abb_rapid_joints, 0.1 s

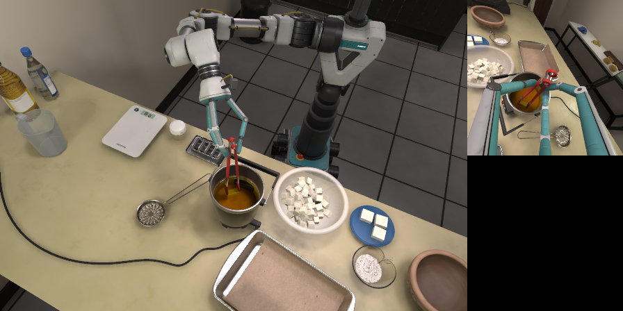R joints 119 68 -90 79 -70 63 -109, 718 -351 300, 69 39 -61, 49 -87 0, 11, tips 0 -27 198, 4 2 198, -3 2 198. Torso joints 279. Base. Camera 1233 -253 1040, -57 -9 -82, -20 98 3
MoveAbsJ [119.3,68.4,-90.5,78.6,-69.6,62.9,-109.0], vmax, fine, tool0;
g_MoveTo 10.7;
Set_thumb [0.0,-26.6,198.1];
Set_index [4.0,2.0,197.6];
Set_middle [-3.3,2.5,198.5];
Set_torso [279.2];
Set_base [0.0,0.0,0.0];

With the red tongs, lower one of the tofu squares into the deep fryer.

MoveAbsJ [118.6,68.3,-90.6,78.6,-69.6,62.3,-109.1], vmax, fine, tool0;
g_MoveTo 24.1;
Set_thumb [0.0,-6.0,192.1];
Set_index [-20.0,-11.9,184.6];
Set_middle [22.3,-12.5,184.5];
Set_base [0.0,-0.1,0.0];
